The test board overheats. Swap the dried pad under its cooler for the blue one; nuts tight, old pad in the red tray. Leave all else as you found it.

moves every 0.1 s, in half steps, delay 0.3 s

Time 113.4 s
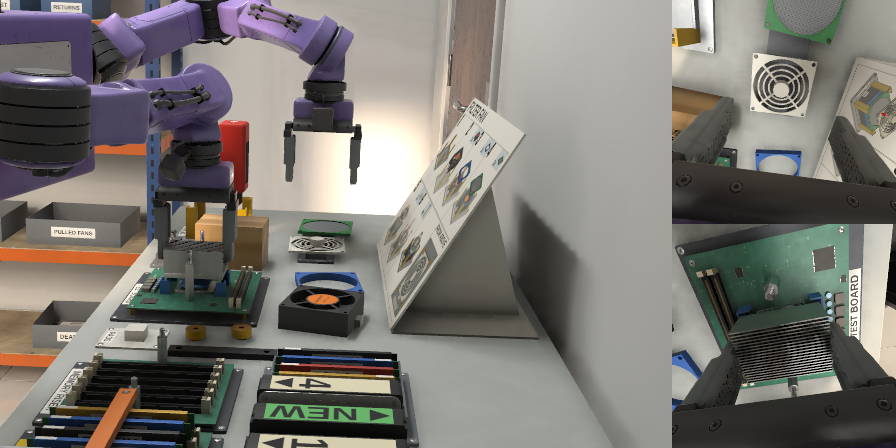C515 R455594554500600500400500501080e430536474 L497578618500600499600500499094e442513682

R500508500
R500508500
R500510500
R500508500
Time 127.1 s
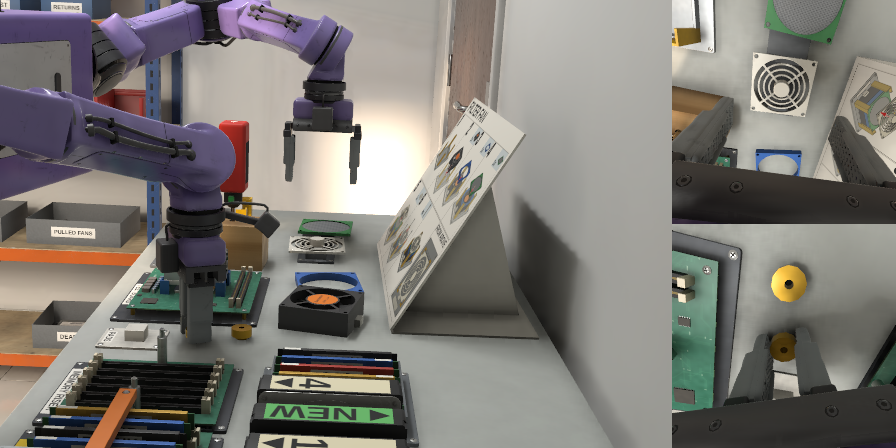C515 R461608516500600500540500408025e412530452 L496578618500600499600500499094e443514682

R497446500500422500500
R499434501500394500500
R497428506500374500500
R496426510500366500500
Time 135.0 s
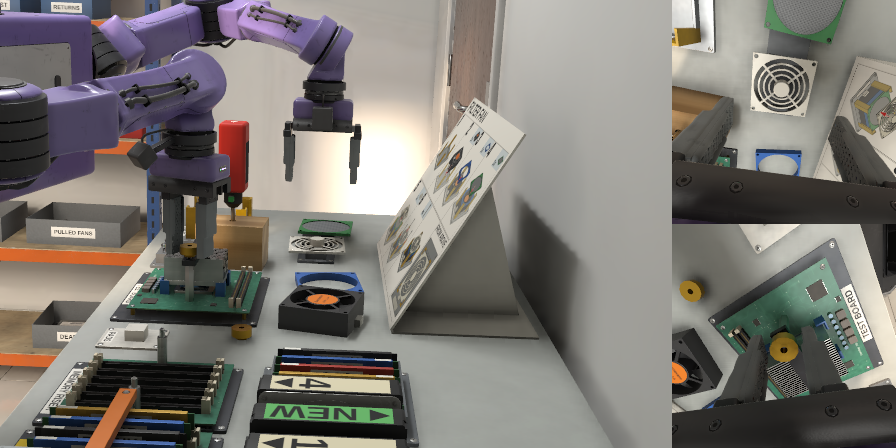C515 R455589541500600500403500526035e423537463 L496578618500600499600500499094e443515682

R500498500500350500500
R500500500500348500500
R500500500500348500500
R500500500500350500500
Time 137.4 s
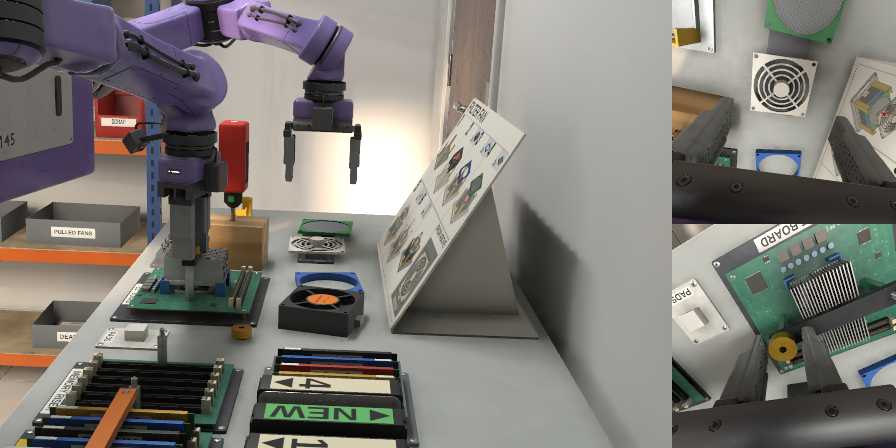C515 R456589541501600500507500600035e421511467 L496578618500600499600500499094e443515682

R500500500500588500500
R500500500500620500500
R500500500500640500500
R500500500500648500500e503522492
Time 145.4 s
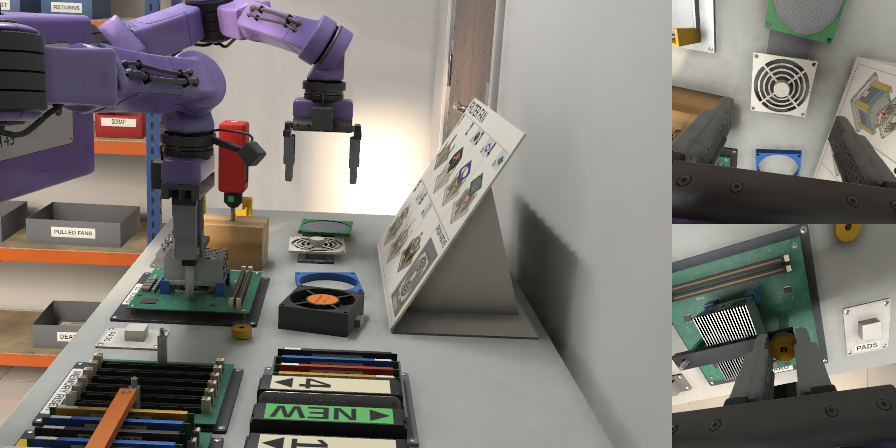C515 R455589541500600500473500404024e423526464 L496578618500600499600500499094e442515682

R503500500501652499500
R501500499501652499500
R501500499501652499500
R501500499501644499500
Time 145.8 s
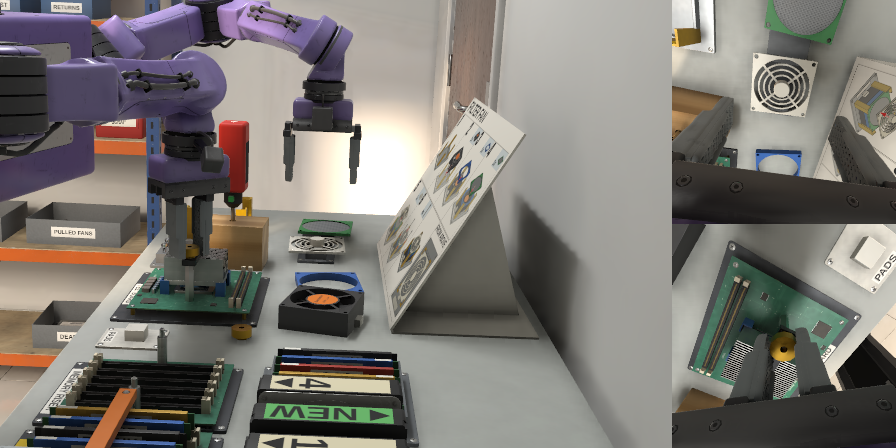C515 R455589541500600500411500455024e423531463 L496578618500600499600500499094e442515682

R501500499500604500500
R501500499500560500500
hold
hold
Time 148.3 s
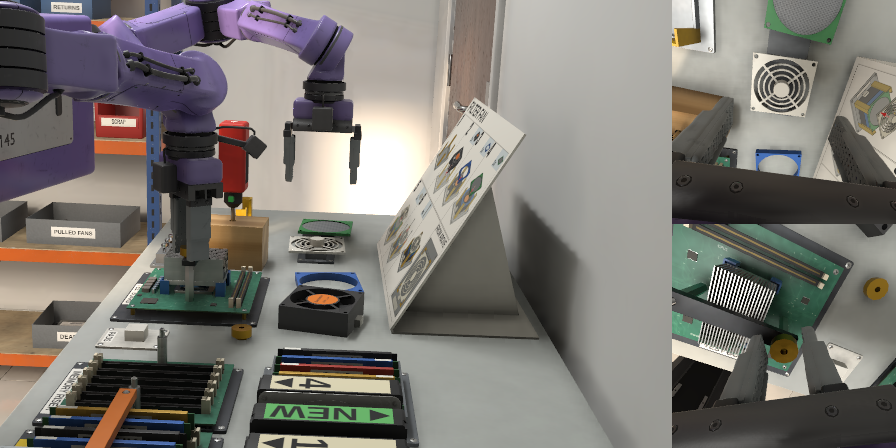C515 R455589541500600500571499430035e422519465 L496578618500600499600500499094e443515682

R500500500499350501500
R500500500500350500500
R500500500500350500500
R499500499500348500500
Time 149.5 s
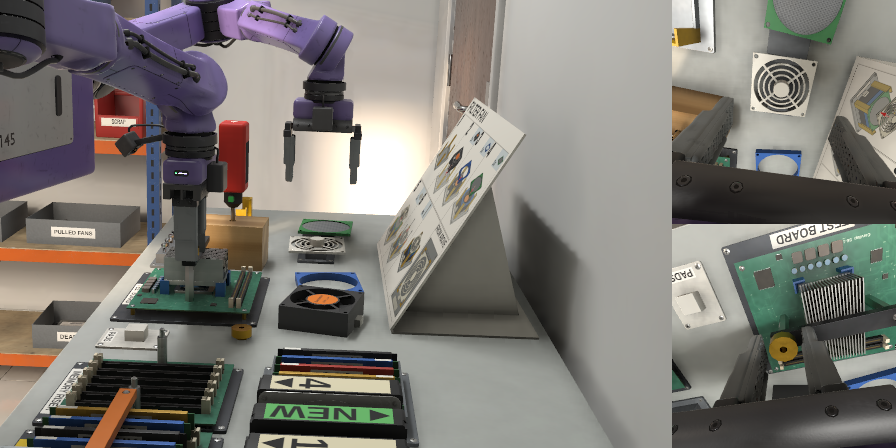C515 R455589541501600500495500600033e421511467 L496578618500600499600500499094e443515682

R500500500500620500500
R500500500500640500500
R499500501501648499500
R499500501501650499500
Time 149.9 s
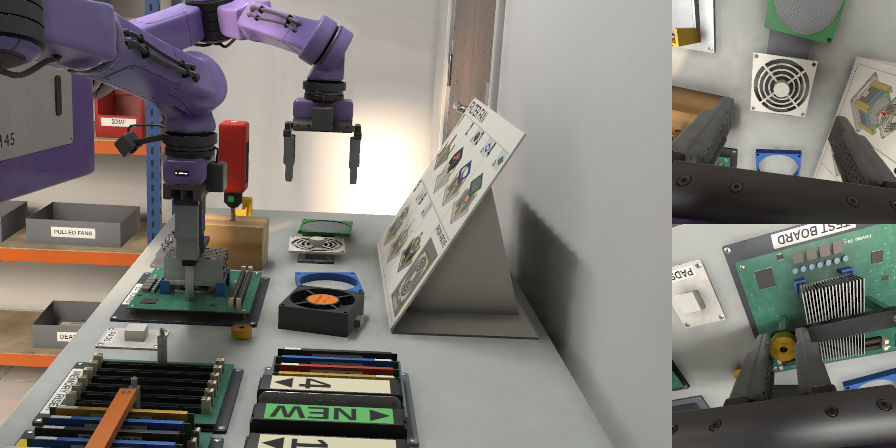C515 R455589540500600500520500598024e421512467 L496578618500600499600500499094e443515682

R499500501501650499500
R500500503501650499500e503526492
R500500503501652499500
R500500503501652499500
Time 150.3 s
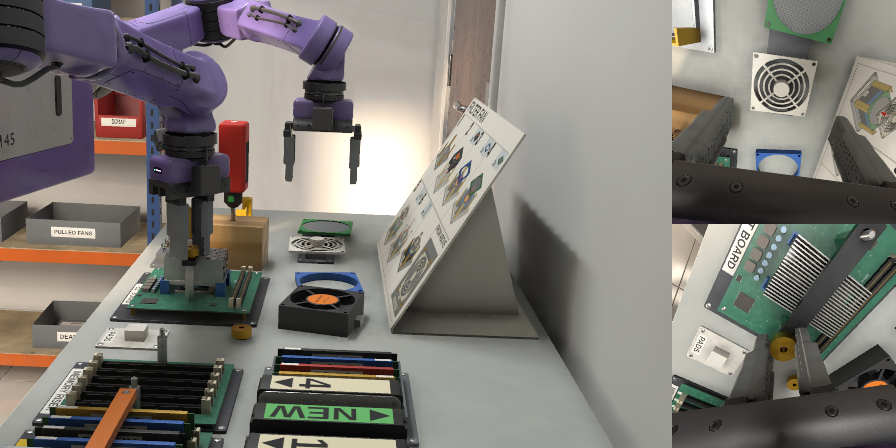C515 R455589540500600499585500553024e422514466 L496578618500600499600500499094e443515682

R500500503501652499500
R501500501501652499500
R501500501501652499500
R501500501500650497500
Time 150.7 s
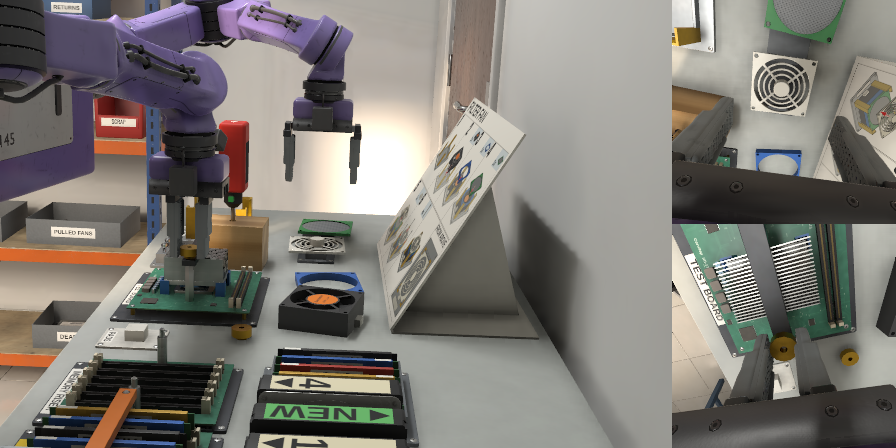C515 R455589540500600499596500473024e422518465 L496578618500600499600500499094e443515682

R501500501500650497500
R501500501500650497500
R501500501501652499500e503536497
R501500501500652500500
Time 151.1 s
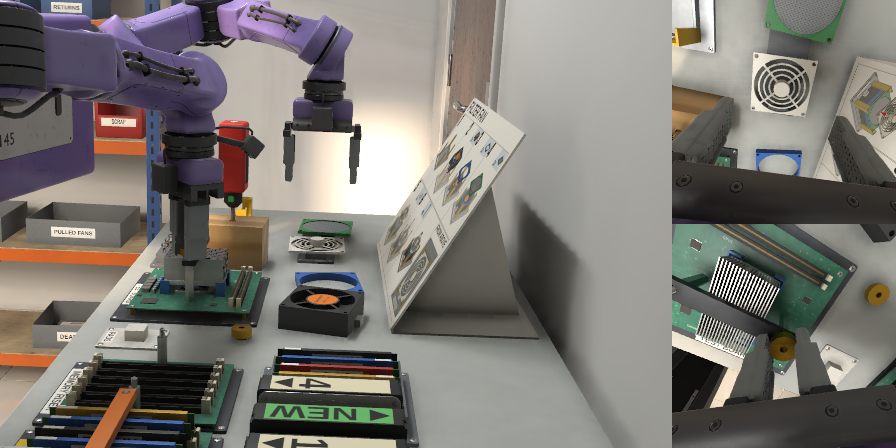C515 R455589540500600500544500410024e422522464 L496578618500600499600500499094e443515682

R503500500501652499500
R503500500501652499500
R503500500501652499500
R503500500501652499500
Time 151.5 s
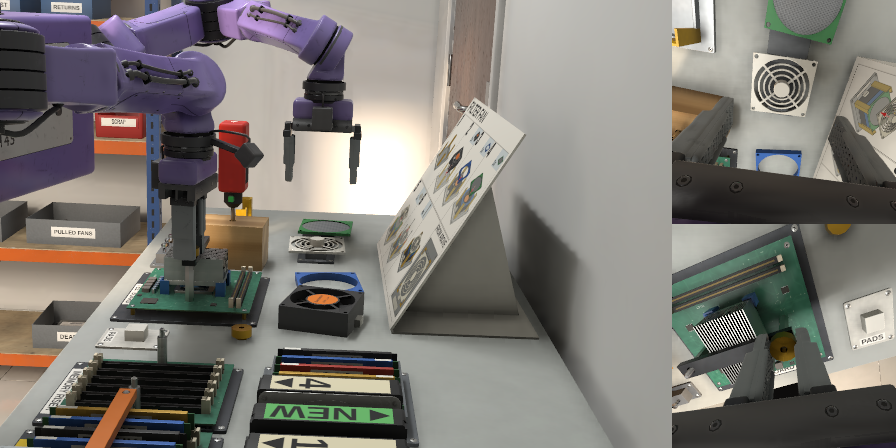C515 R455589541500600500463500407024e423527464 L496578618500600499600500499094e442515682

R503500500501652499500
R500500500501650499500
R500500500501644499500
R500500500500604500500
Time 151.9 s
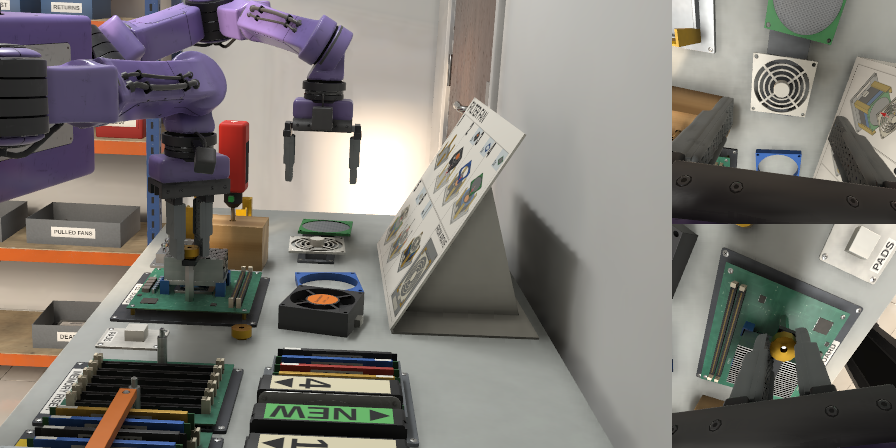C515 R455589541500600500406500465024e423532463 L496578618500600499600500499094e442515682

R500500500500560500500
hold
hold
hold
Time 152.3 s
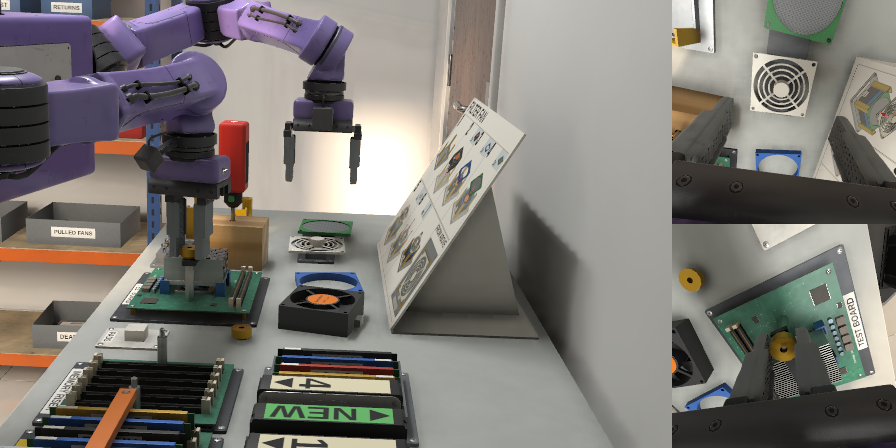C515 R455589541500600500407500536024e423536463 L496578618500600499600500499094e443515682

hold
R500500500500476500511
R500500500500448500500
R500500500500408500500
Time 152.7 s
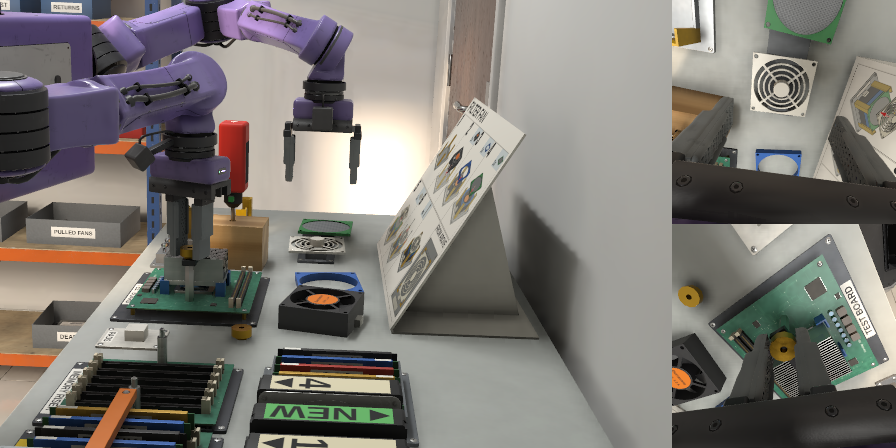C515 R455589541500600500409500541024e423537463 L496578618500600499600500499094e443515682

R499500499500380500500
R500498500500360500500
R500500500500352500500
R500498500500350500500
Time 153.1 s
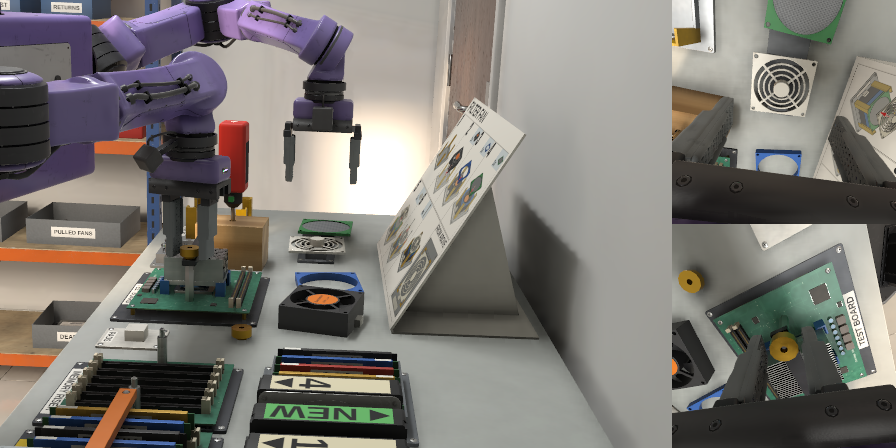C515 R455590541500600500401500511035e423534463 L496578618500600499600500499094e443515682

R500498500500350500500e499472501
R499500499500350500500
R500500500500348500500
R500500500500348500500
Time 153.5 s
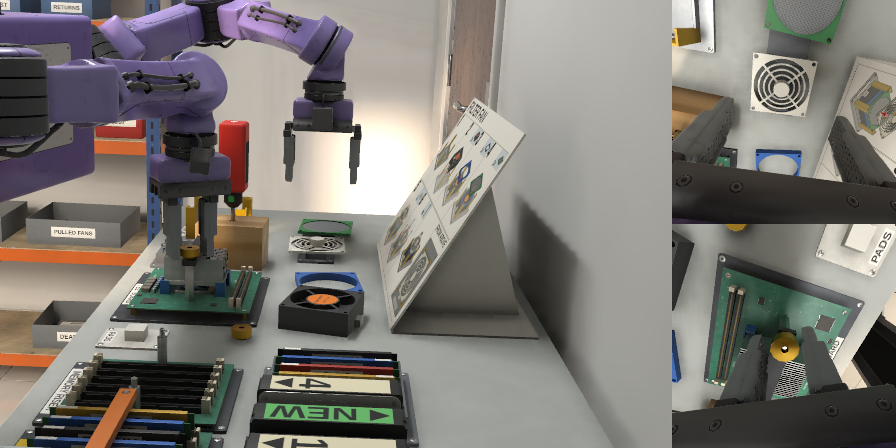C515 R455589541500600500423500436035e423528464 L496578618500600499600500499094e443515682

R500500500500348500500
R500500500500350500500
R501500499500350500500
R500498500500350500500
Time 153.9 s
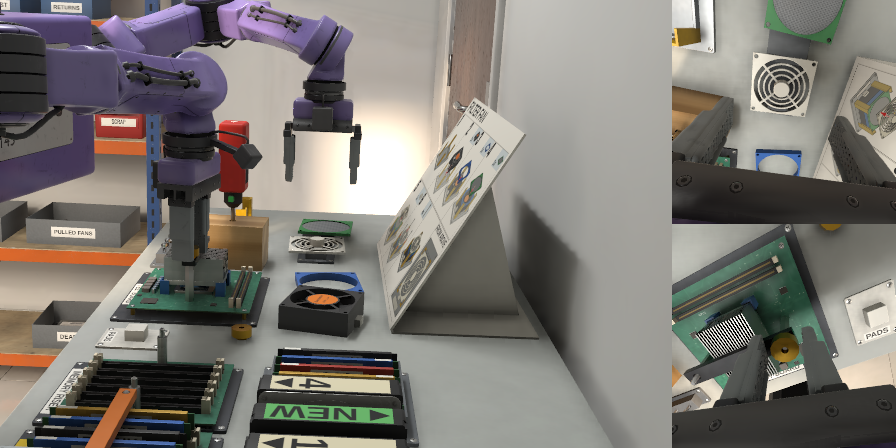C515 R455589541500600500496500400035e423523464 L496578618500600499600500499094e443515682

R500498500500348500500
R500498500500348500500
R499500499500348500500
R500500500500350500500e498484504
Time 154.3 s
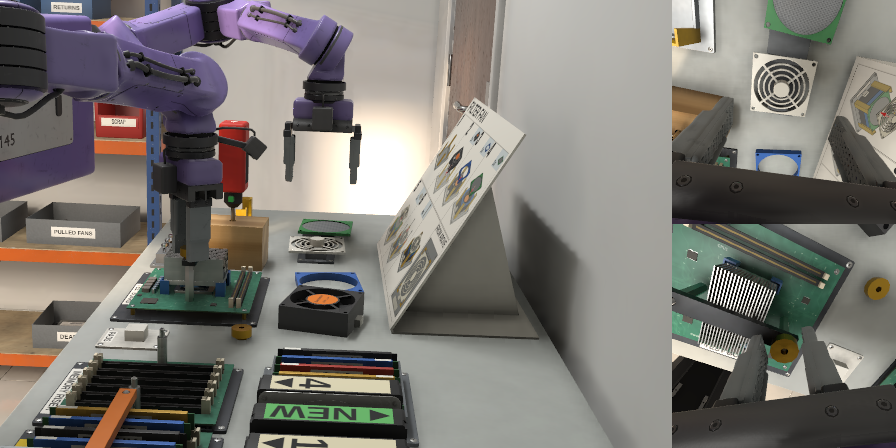C515 R455589541500600500571500430035e422519465 L496578618500600499600500499094e443515682

R499500499500350500500
R500500500500350500500
R500500500500348500500
R500500500499348501500
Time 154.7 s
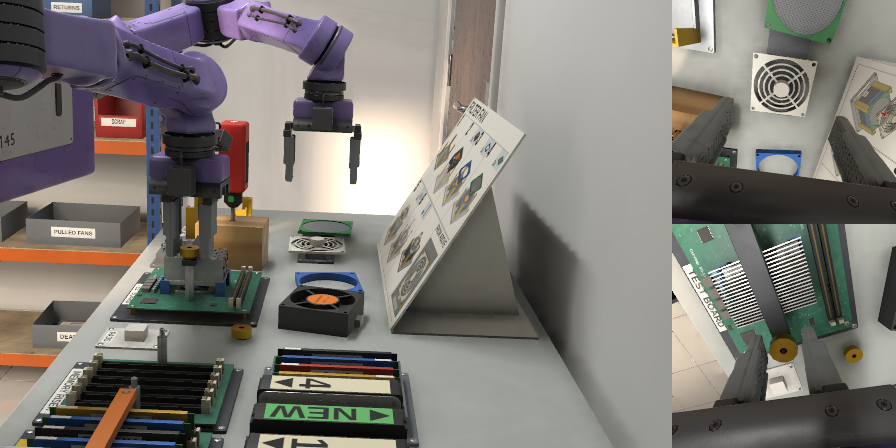C515 R455589541500600500600500506035e422516466 L496578618500600499600500499094e443515682

R500498500499348501500
R500500500499350501500
R500500500500358500500
R500500500500396500500
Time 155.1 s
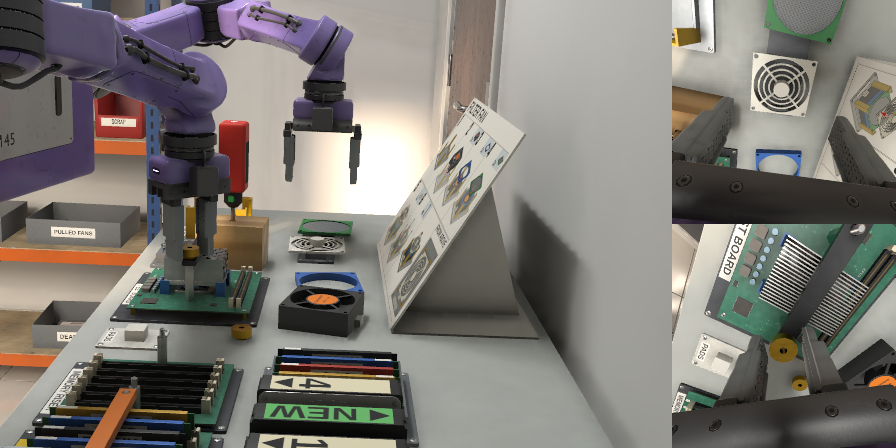C515 R455589541500600500562500578035e422512467 L496578618500600499600500499094e443515682

R500500500500440500500
hold
hold
hold
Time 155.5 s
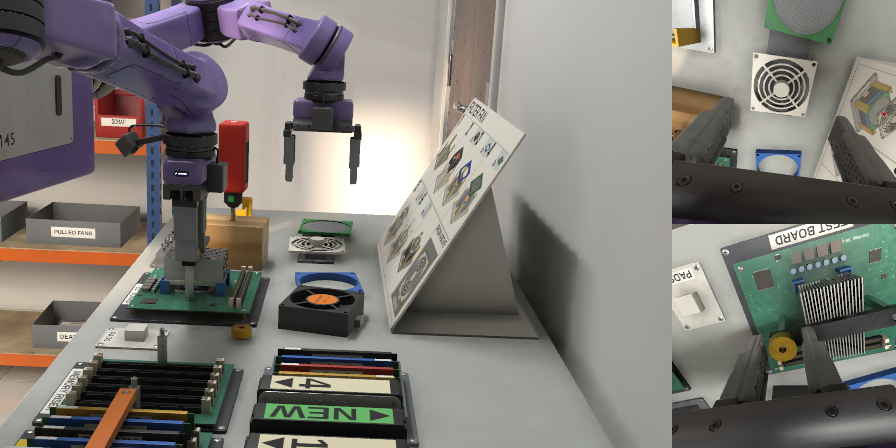C515 R455589541500600500496500600035e421510468 L496578618500600499600500499094e443515682

R499500499500500500480
hold
hold
R500500500
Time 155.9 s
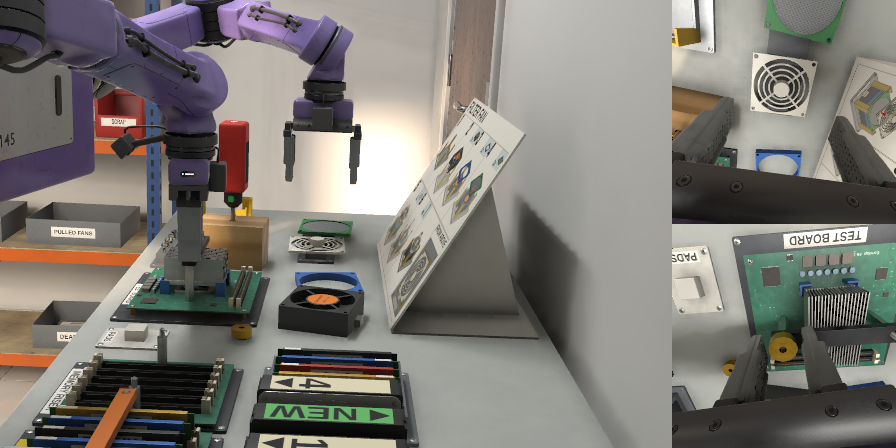C515 R455589541500600500490500599035e421510468 L496578618500600499600500499094e443515682

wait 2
R500500500500538500500
R500500500500576500500
R500500500500614500500e502518493
R500500500500634500500
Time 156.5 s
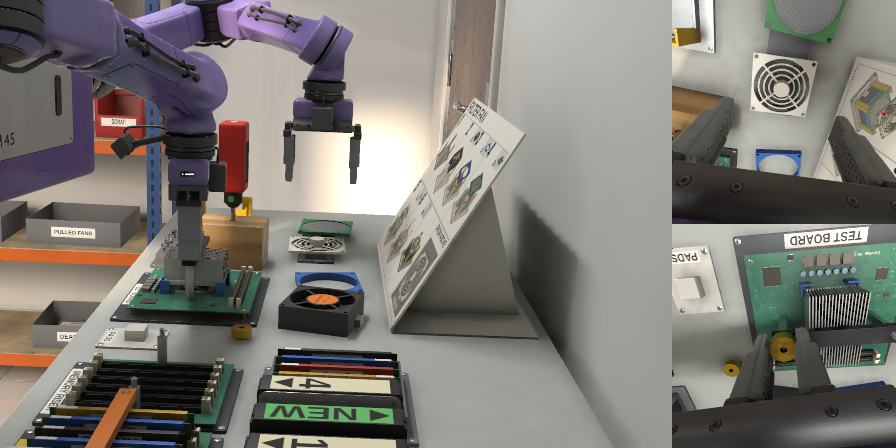C515 R455589541500600500493500600024e421510468 L496578618500600499600500499094e443515682

R500500500501646499500
R500500500501650499500
R499500501501652499500
R500500503501650499500
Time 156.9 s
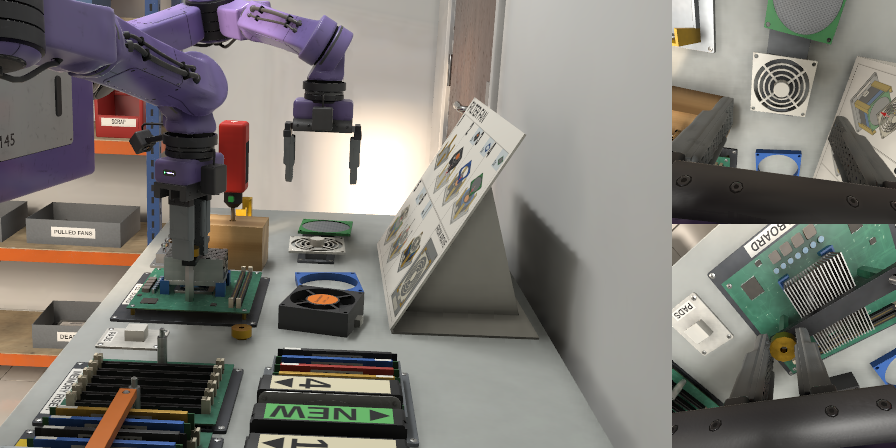C515 R455590540500600500557500582024e422513467 L496578618500600499600500499094e442515682

R500500503501650499500
R500500503501650499500
R500500503500652497500e503528492
R501500501500652497500
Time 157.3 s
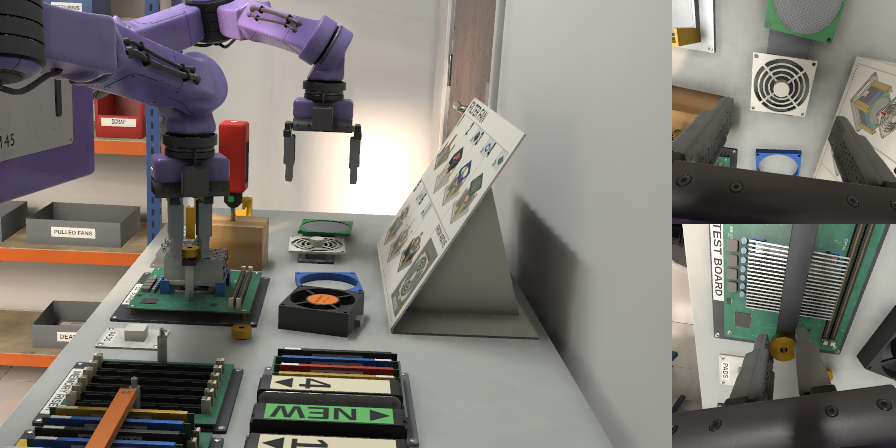C515 R455590540500600500599500513024e422516466 L496578618500600499600500499094e443515682

R501500501500652497500
R501500501501652499500
R501500501501652499500
R501500501501646499500
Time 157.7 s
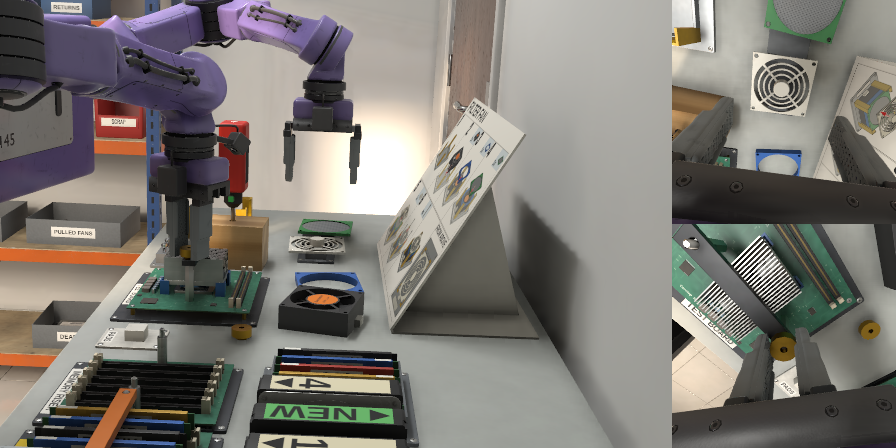C515 R455590540500600500576500435024e422520465 L496578618500600499600500499094e443515682

R501500501500624500500
R501500501500600500500
R501500501500588500500
R501500501500586500500
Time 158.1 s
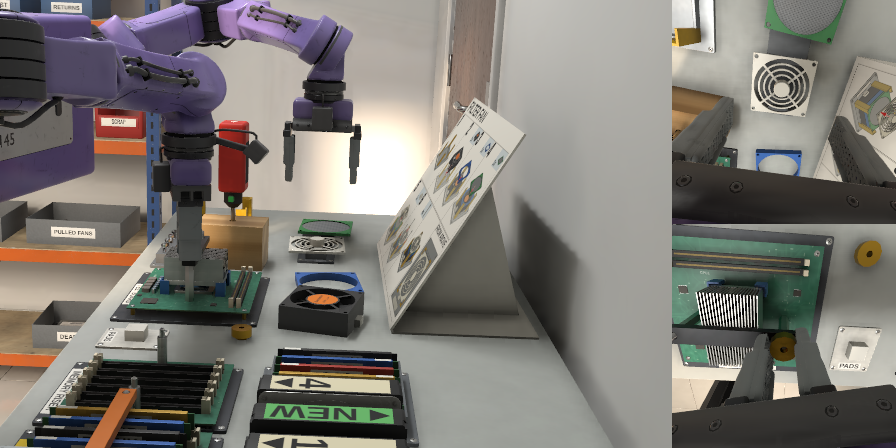C515 R455590541500600500506500400024e423524464 L496578618500600499600500499094e443515682

R501500501500590500500
R501500501500592500500
R501500501500594500500
R503500500499594499500
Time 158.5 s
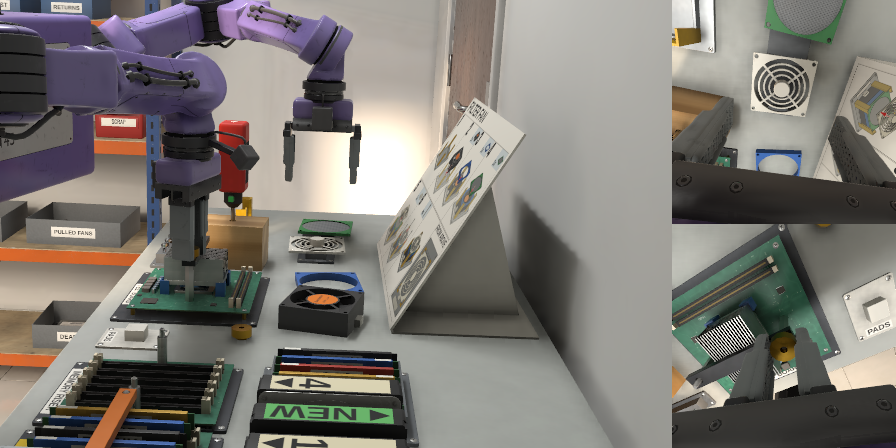C515 R455590541500600500458500409024e423526464 L496578618500600499600500499094e443515682

R503500500499594499500
R503500500499594499500
R501500499501596499500
R500500500501592499500
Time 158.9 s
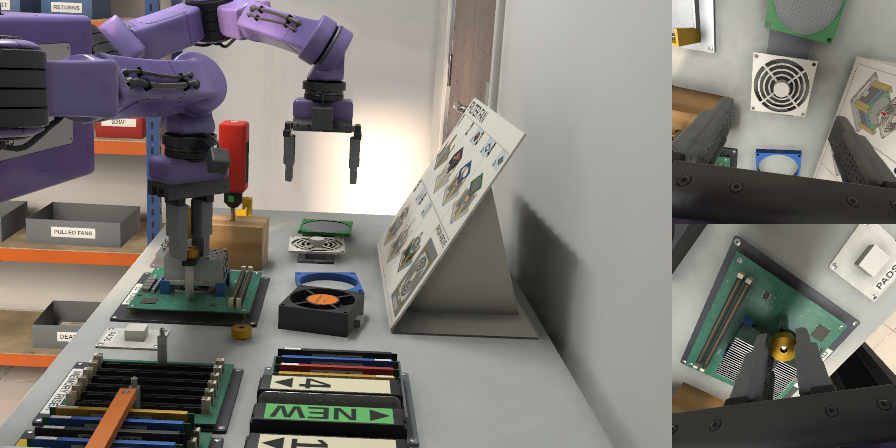C515 R455590541500600500419500441024e423529464 L496578618500600499600500499094e443515682

R500500500500486500500
hold
hold
hold
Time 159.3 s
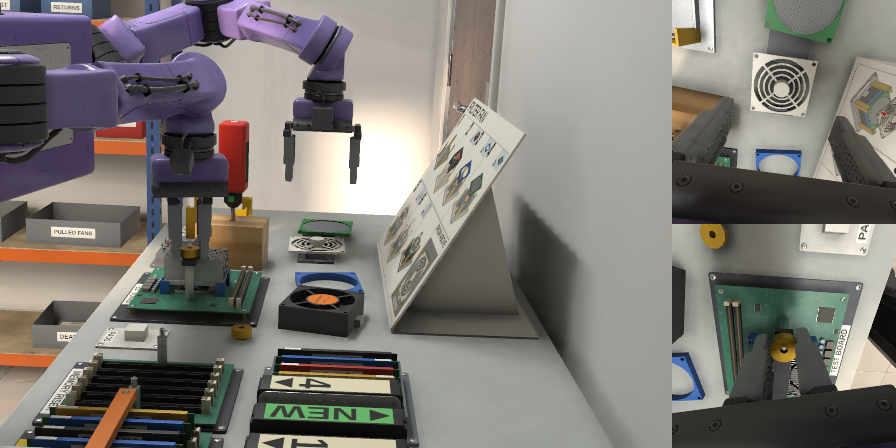C515 R455590541500600500402500480025e423532463 L496578618500600499600500499094e443515682

hold
R500500500500498500511
R500500500500498500500
hold
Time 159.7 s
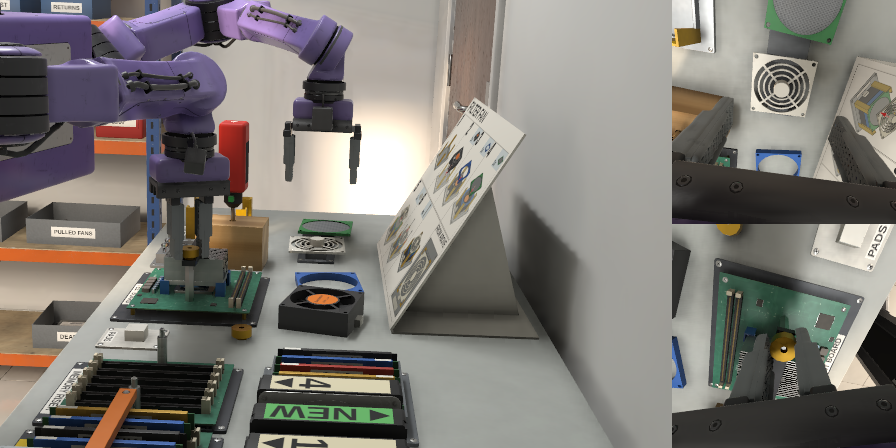C515 R455590541500600499409500458024e423530464 L496578618500600499600500499094e443515682

hold
hold
hold
R500484500
